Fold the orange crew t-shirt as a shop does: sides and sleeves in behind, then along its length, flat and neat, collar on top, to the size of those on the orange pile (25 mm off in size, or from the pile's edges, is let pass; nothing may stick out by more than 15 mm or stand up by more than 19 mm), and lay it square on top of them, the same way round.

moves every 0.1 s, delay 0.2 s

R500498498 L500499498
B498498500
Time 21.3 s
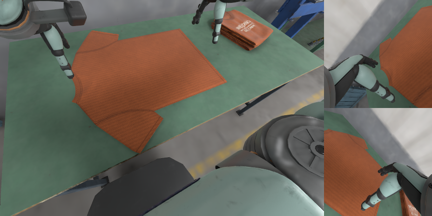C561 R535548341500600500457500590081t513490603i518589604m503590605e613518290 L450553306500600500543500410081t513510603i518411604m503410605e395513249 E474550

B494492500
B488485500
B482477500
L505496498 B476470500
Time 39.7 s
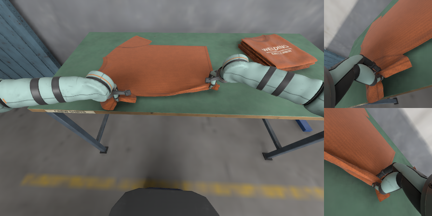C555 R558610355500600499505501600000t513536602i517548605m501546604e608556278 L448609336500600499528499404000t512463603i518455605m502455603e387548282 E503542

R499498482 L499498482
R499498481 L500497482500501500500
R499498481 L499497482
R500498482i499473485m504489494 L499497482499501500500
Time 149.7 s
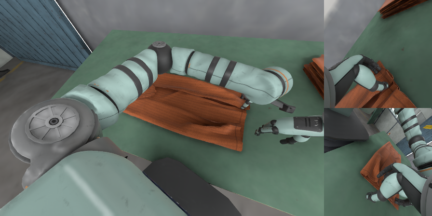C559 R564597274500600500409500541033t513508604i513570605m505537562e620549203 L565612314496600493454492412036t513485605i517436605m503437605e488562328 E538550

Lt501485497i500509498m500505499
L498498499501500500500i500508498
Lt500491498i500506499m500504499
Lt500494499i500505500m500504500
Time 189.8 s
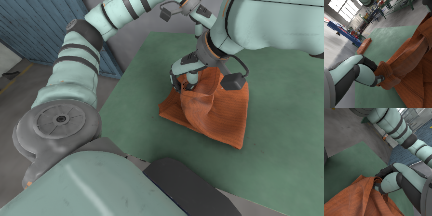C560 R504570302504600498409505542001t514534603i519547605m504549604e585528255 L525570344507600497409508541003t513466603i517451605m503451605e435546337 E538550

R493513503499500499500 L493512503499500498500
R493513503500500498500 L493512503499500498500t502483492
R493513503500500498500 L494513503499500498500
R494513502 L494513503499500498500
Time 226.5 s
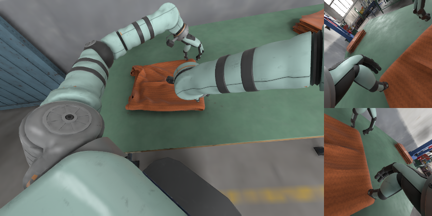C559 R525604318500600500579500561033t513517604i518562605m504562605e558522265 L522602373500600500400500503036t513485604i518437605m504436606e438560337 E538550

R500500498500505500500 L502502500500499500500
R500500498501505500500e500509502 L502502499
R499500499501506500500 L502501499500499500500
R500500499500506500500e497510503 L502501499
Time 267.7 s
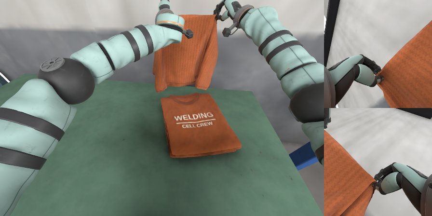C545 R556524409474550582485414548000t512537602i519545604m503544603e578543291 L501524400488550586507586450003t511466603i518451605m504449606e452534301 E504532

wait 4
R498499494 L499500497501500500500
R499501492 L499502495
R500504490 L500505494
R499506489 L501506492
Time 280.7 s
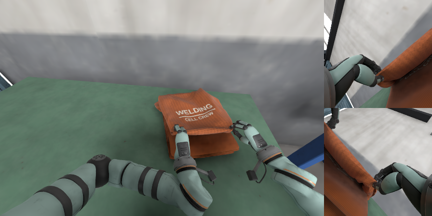C543 R568604324476559577482419556000t512537602i519545604m503544603e610607210 L513600317489558581508582443003t511466603i518451605m504449605e447601285 E504532

R499499499500500500500e493485497 L499499499e498478494
Re494486498 Le499480495
R499498499e495488499 L499498499e500482496
Re497491500 Le500487497
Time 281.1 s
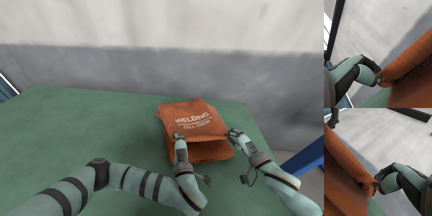C541 R568615330476559577482419556000t512537602i519545604m503544603e608613214 L514611324489558581508582443003t511466603i518451605m504449605e447603288 E504532

L499498499
hold
Re500498501 Le500497500
hold
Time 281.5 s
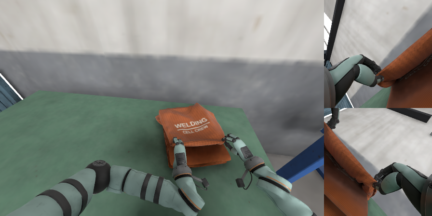C540 R569619331476559577482419556000t512537602i519545604m503544603e607614216 L514615326489558581508582443003t511466603i518451605m504449605e447603289 E504532

hold
Re499498501 Le501497499
L499498499
Re498496501 Le501494498
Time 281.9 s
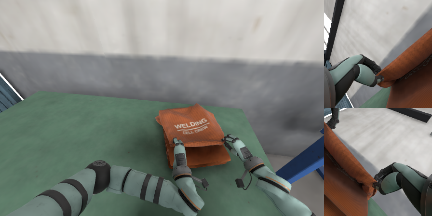C540 R569620332476559577482419556000t512537602i519545604m503544603e607614216 L514616326489558581508581443003t511466603i518451605m504449605e447603289 E504532

L499499499
Re498495501 Le501493499
hold
Re498495501 Le501493498
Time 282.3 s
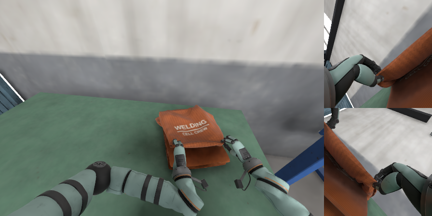C539 R569622333476559577482419556000t512537602i519545604m503544603e606614217 L514618327489558581508581443003t511466603i518451605m504449605e447603289 E504532

hold
Re499495501 Le501494499
hold
hold
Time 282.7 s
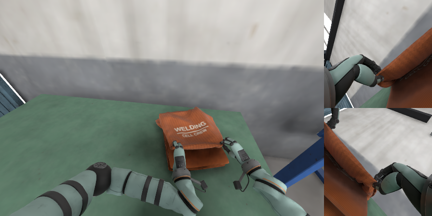C539 R569624334476559577482419556000t512537602i519545604m503544603e605615218 L514621328489558581508581443003t511466603i518451605m504449605e447604290 E504532

Re499498501 Le501497500
hold
hold
R499498499
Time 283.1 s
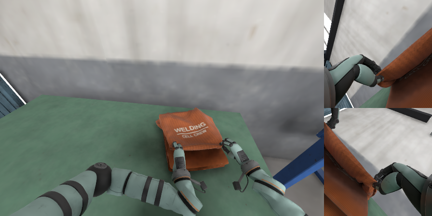C538 R569626335476559577482419556000t512537602i519545604m503544603e605616219 L514622329489558581508581443003t511466603i518451605m504449605e447604290 E504532

hold
hold
R499498498 L499499498499500500500
R499499497499500499500 L499500497
R499500496498500499500 L499502495498500500500e499506494
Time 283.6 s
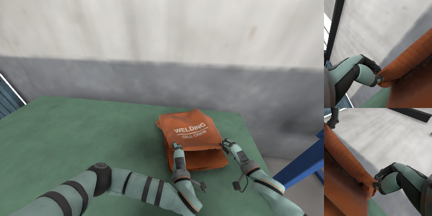C538 R569626335476559577482419557000t512537602i519545604m503544603e605616218 L514622329489558581508581442003t511466603i518451605m504449605e447604290 E504532

R499501496 L499505494498500499500e499509491
R500502495499500499500 L499506493498500499500e500509492
R500502493498500499500 L499507492498500500500e500508492
R500502493 L500506492498500500500e500508492
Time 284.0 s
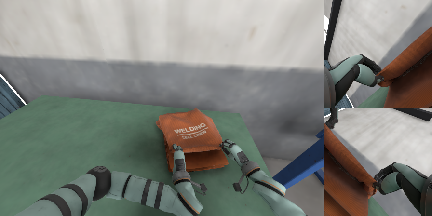C538 R569627334476561576481421558000t512537602i519545604m503544603e606615217 L514625327490561579508580440003t511466603i518451605m504449605e447607287 E504532

R500502493499500500500 L500506492498500500500e500508492
R499502494498500499500 L499505492e500507492
R499501494 L499504493498500500500e500506493
R500501494499500500500 L500503494498500499500e500506493
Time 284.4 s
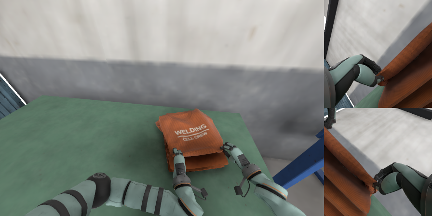C538 R569629331477563574481422560000t512537602i519545604m503544603e606615215 L514628324490563577508578437003t511466603i518451605m504449605e447611284 E504532

R500502494499500500500 L500503494e500506493
R500501494499500499500 L499502494499500500500e500505494
R499501494498500499500 L499502493498500500500e500506494
R499502494 L500502493e500506493
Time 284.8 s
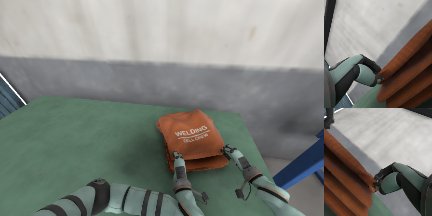C538 R570630329477565573480424562000t512537602i519545604m503544603e607614213 L515630322490565576509576436003t511466603i518451605m504449605e447614281 E504532

R500501494499500500500 L500501494499500500500e501505493
R500501494499500500500 L500501494
R500501494499500499500 L500501494499500499500
R500501495499500499500 L500502495498500499500
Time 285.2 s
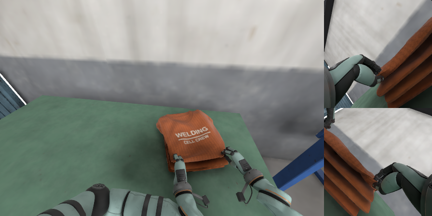C538 R570631327478566571480425563000t512537602i519545604m503545603e607614211 L515631319490566574508575434003t511466603i518451605m504449605e447616278 E504532

R500500495 L499501495
R499500495499500500500 L499501495498500500500
R499500496498500500500 L499501496
R500500497498500499500
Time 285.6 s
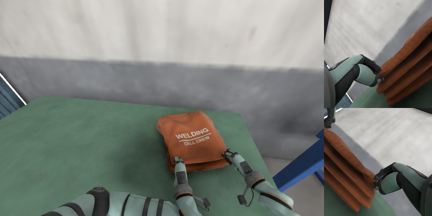C538 R570633325478568570479426564000t512537602i519545604m503545603e607613210 L515632317490568573509574433004t512466603i518451605m504449605e447617277 E504532

L500500498499500500500
hold
L499500499499500499500
hold
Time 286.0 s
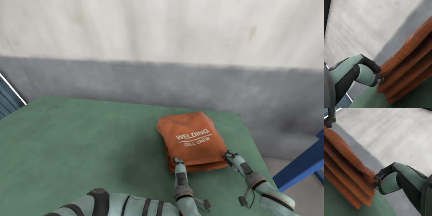C538 R570633324479569569479428566000t512537602i519545604m503545603e608613210 L515633317490569572509573432004t512466603i518451605m504449605e447617276 E504532

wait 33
L499499499
hold
hold
hold
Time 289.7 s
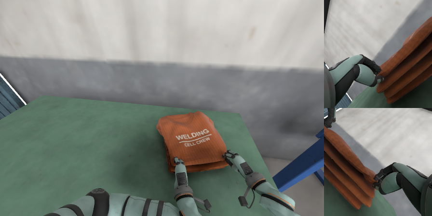C538 R570633324479569569479428566000t513537602i520545604m503545603e608613210 L515632317491569572509572431004t512467603i518451605m504449605e447617276 E504532

Rt503515493i498488495 Lt504480491
R499498499t502508497i498493498m500499500 Lt503487495i499509497m499506498
Rt501497501i498501500m500504501 L499500500t502499499i499502499m499502499
Rt500492502i498505501m500506502 Lt501505501i500498501m499500500
Rt501491503i499506501m500506502 Lt501506501
Rt501491502i499505501m500505502 Lt502506501
R499498499t501491501i500505500m500504500 Lt502508501i500498500m500499499
R499498499t501492501i500502500m500502500 L499499499t501508501i500497499m500498499
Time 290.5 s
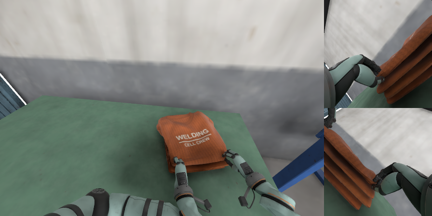C538 R570633324479569569479428566007t512531604i518550605m503550605e608613210 L515633317491569572509572431008t512469604i518449606m503448606e447617276 E504532

R499497499t501491501i500502500m500502500 L499498499t501510501i500496499m500497499
R499496498t500490501i500502500m500503500 L499497499t501511502m501496500
R499496498t500489501i500503500m500504500 L499497498t501513501i500496500m500496500
R500497499t500489500i500503500m500504500 L499497498t501513501
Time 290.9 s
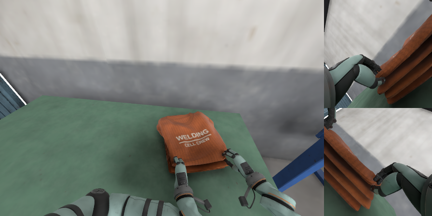C538 R570632324479569569479428566015t513526604i518553605m503553605e608612210 L515632316491569571509572431014t513473604i518446605m503446605e447617276 E504532

R500497499t500490500i500504500m500503500 L499497499t500515501i500496501m500496501
R499497498t500489500i500504500m500503500 L499497499t500513501
R499497498t500490500i500504500m500504500 Lt499515500i500496500m500496500
R500497499t500490500i500504500m500504500 L499498499m500497500
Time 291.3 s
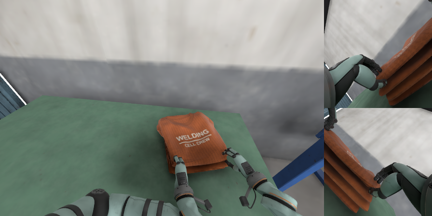C538 R570631323478569569479428566026t513519604i518557605m503557605e609612209 L515631316491569571510572431025t514480604i518442605m503442605e447617276 E504532

Lt499513500
Rt499493501 Lt498511500
R499499499 L500500499
Rt499495501 Lt498509501
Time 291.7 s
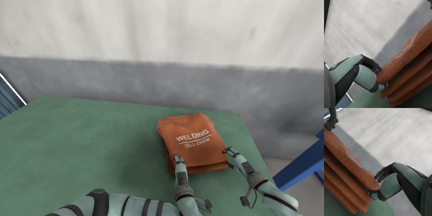C538 R571630323478569569479428566035t513514604i518562605m503562605e609612209 L515630316491569571510572431034t514485604i518439605m503438605e447617276 E504532

Rt499496501 L499500499
hold
Rt499497501
Lt500496500i500504500m500503500
Rt499497500 Lt500488498i499508499m500505499
Rt499497500 Lt501483497i499511498m500506498
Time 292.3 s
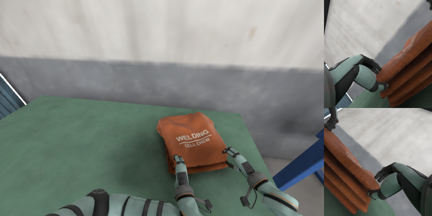C538 R570630323478569569479428566034t513515605i518562605m503562605e609612209 L516630316491569571510572431031t513483604i518440605m503440605e447617276 E504532

Rt499497500 Lt500488497i500508498m500505498
Rt499497500 Lt500494499i500504499m500503499
R499499499t499497500 L499498499t500502501i500498501m500500501
R500499498m500501500 L499498497t499508502i500493501m500496501
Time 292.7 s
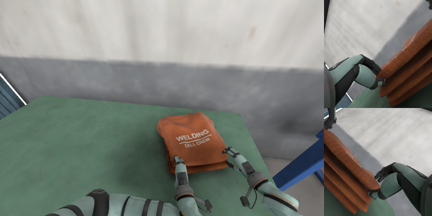C538 R570630323478569569479428566033t513516605i518562605m503562605e609612209 L515631316491569571509572431011t513470602i518449603m503445604e447617276 E504532

R500498496 L500497496t499512502i500490501m500493501
R500497494i500501500 L500497494t499509502i500493501m500496501
R500497493t499495500 L500496493t500508501i500494501m500496501
R500496493 L500496493
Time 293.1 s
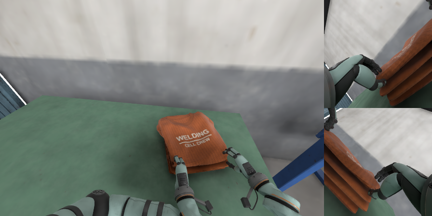C538 R571630321479569569479428566034t512516604i518562605m503563605e609611208 L516630314491569571509572431029t512481604i517440605m503439605e447618275 E504532

R500496491499500500500t500499500 L500497492499500500500m500498500
R499496489t501502500m500501500 L500497490m500498500
R499496488499500499500 L501496488499501500500i500499500
R500496487499500499500i500501500 L501495487499501500500t500501500
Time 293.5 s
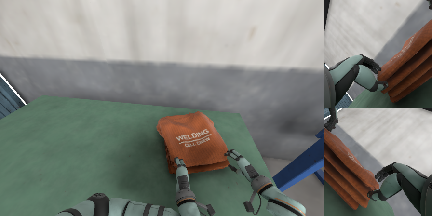C538 R571629318479570568479429567037t512513604i518563605m503563605e610610204 L516629311491570571509571430034t513484605i518437605m503437605e448619273 E504532

R501495489499500500500 L500495488499500500500
R502494492498500500500 L500495490498501500500t500501500i500499500m500499500
R502492496496500499500 L498493493495502500500
R502489498493500498500t500499500i500501500m500501500 L496489496493503500500t500501500e497498504
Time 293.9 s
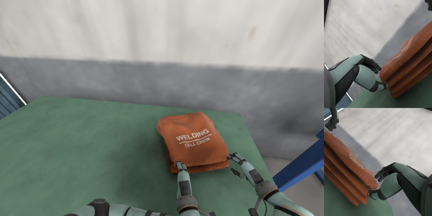C538 R572627314479572567479430568036t512515605i518564605m503564605e611607201 L517628306492572569508570429036t513485604i518437605m503436605e448621270 E504532

R502486499492500497500 L494486497493503500500
R503483499493500497500 L493483497493503501500t500501500i500499500m500499500
R503480499493501498500 L491481497492503501500
R503479499493501498500i500501500m500501500 L491480497492504500500t500501500
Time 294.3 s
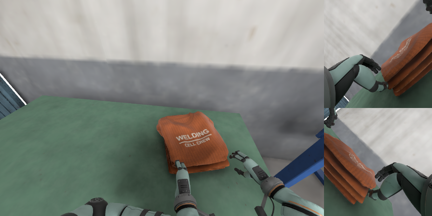C538 R574621313482580557476440576038t512514604i518564605m503564605e618600203 L514621304494580560504560420037t512486604i518436605m503435605e446621271 E504532

R502479499493500497500 L491479498493503500500
R502479500492500497500t500499500 L490480499493503500500t500501500i500499500m500499500
R502481500492500498500 L490482500492503500500e500500500
R501483500493500498500 L490484501493503500500
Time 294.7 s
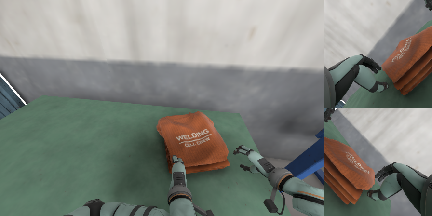C538 R575614313485586549475449582039t512514604i518565605m503565605e625590209 L511614304497586551500551414039t512486604i518435605m503435606e445621270 E504532

R501485502494501498500 L490485502494503500500
R501486503494501498500 L490487503494503500500
R502487505494500498500 L489487505494502500500
R502487508494500498500 L488487507494502500500
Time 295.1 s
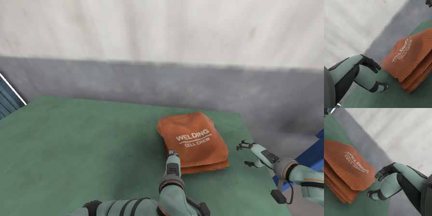C538 R576608313488591540474458587040t512513604i518565605m503565605e630580216 L507608305500591542495542409040t512487604i518435605m503434606e446622269 E504532

R502487510494500498500 L488488509494502500500
R502487512494500498500 L488488510494503501500
R502488512494500498500 L487488509494503501500
R502488512495501498500 L487489509495502500500
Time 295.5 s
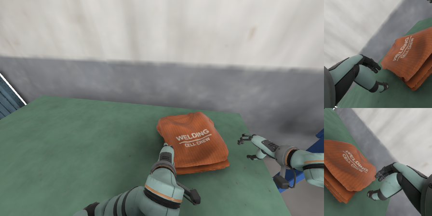C538 R578603318491595531473468591040t512513604i518565605m503565605e633569225 L502604308500595532491532406040t512487604i518435605m503434606e447622268 E504532

R502489512495501499500 L489490509495502500500
R502490511494500499500 L490491509494502500500
R502491510494500498500 L491492508494502500500e511497502
R501493509494500498500 L492493507494503500500e511497502
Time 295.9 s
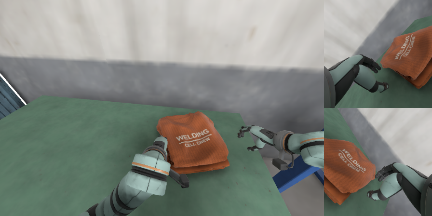C538 R579599323493597522473476593040t512513604i518565605m503565605e633564232 L498600313501597523488523404040t512487604i518435605m503434606e452622267 E504532

R499495506494500498500 L494494505494503500500e516498497
R499496503495500498500 L496496502495502500500e518498493
Le511499495
R499497499
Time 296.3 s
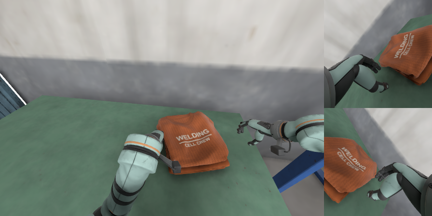C538 R580598326496599514473486595040t512513604i518565605m503565605e632562238 L495598315502599514484514402040t512487604i518435605m503434606e459621265 E504532

hold
L499498499500500500500
hold
R499499499
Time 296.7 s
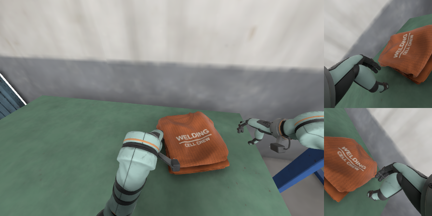C538 R580597326496599513473486595040t512513604i518565605m503565605e632562239 L495598315502599514484514402040t512487604i518435605m503434606e460621265 E504532

L499499499
hold
R498498499
hold
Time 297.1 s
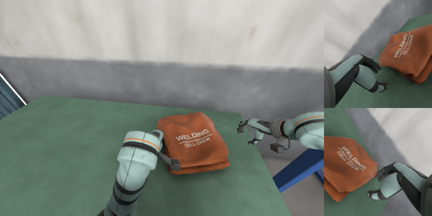C538 R580598326496599513473486595040t512513604i518565605m503565605e632562239 L495598315502599514484514402040t512487604i518435605m503434606e460621265 E504532

R498498499
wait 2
R499499499
R501499500501497500500i500501500m500501500
R504500501503493501500t500498500i500502500m500502500
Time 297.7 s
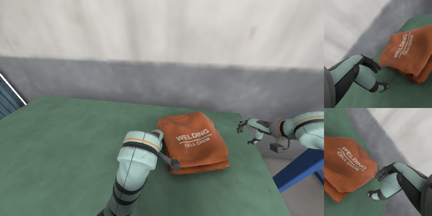C538 R580598326496599513472486595040t512513604i518565605m503565605e632562239 L495598315502599514484514402040t512487604i518435605m503434606e460621265 E504532

R508502502504491502500
R512503503503491502500i500502500m500502500
R514505505503492502500
R516506506504492502500t501498500i500502500m500502500
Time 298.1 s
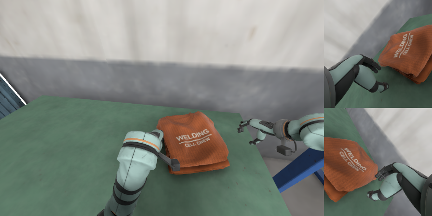C538 R583599327492598517462481591043t512512604i518567605m503567605e633563236 L495598315502599514484514402040t512487604i518435605m503434606e460621265 E504532

R517507507504492501500
R517507508504492501500t500498500i500502500m500502500
R515508508504491501500
R513508508504491501500t500498500i500502500m500502500
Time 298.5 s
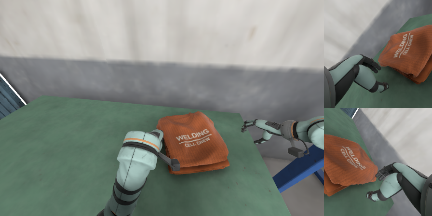C538 R591603331487597521452475584046t513510605i518569605m503569605e632567234 L495598315502599514484514402040t512487604i518435605m503434606e460621265 E504532

R511509508503491501500
R508509508503492501500t500498500
R505509508504492502500i500501500
R503510509503492503500t500498500i500502500m500501500
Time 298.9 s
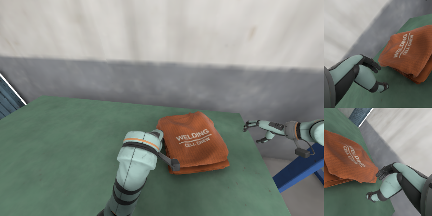C538 R596607335481595523442470575050t513508605i518570605m503571605e630576237 L495598315502599514484514402040t512487604i518435605m503434606e460621265 E504532

R503513509503493503500
R503515509503493503500t500498500m500502500
R503517510503492503500
R502517510503492503500t500498500i500501500m500502500
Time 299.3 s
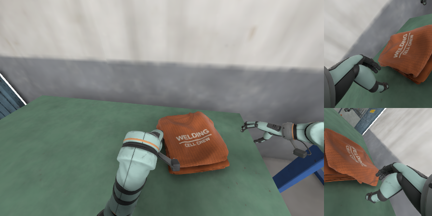C538 R597613339473593525435463566053t513507605i518572605m503572605e625585242 L495598315502599514484514402040t512487604i518435605m503434606e460621265 E504532

R502518510503493503500
R502518510503493503500i500502500m501502500
R502516509503493503500t500499500
R502514508503493503500t500498500i500502500
